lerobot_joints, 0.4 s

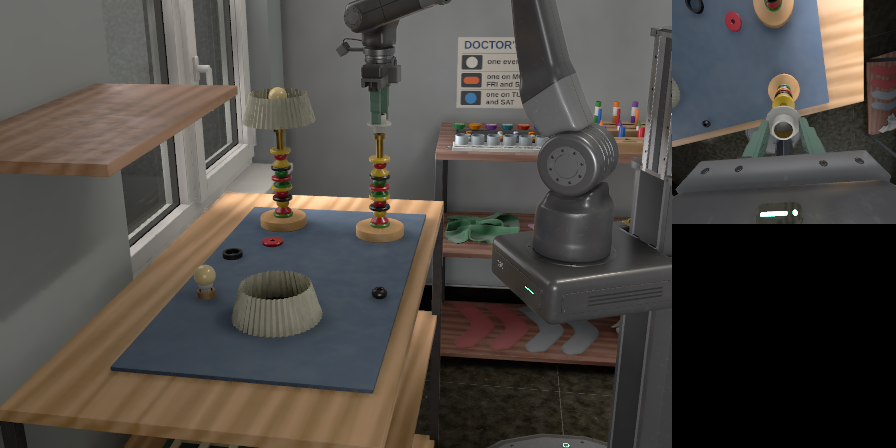R joints 49 27 82 0 71 166, 320 -405 287, 0 0 -100, -58 -82 0, 41. Torso joints 454. Base. Camera 838 1338 699, -22 -91 -34, -97 24 -2
{"j1.pos": 49.4, "j2.pos": 27.5, "j3.pos": 82.1, "j4.pos": 0.0, "j5.pos": 70.7, "j6.pos": 165.8, "grip.pos": 38, "t1.pos": 454.1, "forward.pos": 0.0, "left.pos": 0.0, "turn_left.pos": 0.0}

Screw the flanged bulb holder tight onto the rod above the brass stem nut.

{"j1.pos": 49.4, "j2.pos": 27.4, "j3.pos": 81.9, "j4.pos": 0.1, "j5.pos": 70.9, "j6.pos": 136.7, "grip.pos": 38, "t1.pos": 454.2, "forward.pos": -0.2, "left.pos": -0.1, "turn_left.pos": 0.0}
